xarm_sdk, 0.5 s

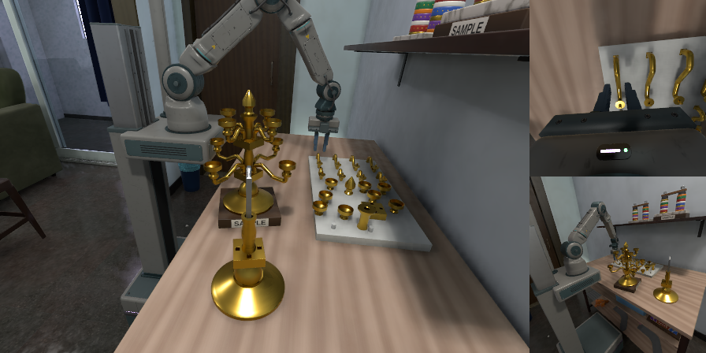R 556 100 87, 0 4 -100, 100 0 0, 25. Base. Camera 439 -885 439, -9 89 -45, 99 12 3
arm.set_servo_cartesian([556.3, 99.7, 87.5, -179.8, -2.2, 90.1])
arm.set_gripper_position(192)
base.move(0.0, 0.0, 0.0)

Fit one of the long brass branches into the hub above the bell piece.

arm.set_servo_cartesian([557.3, 99.2, 56.4, -180.0, -2.7, 90.2])
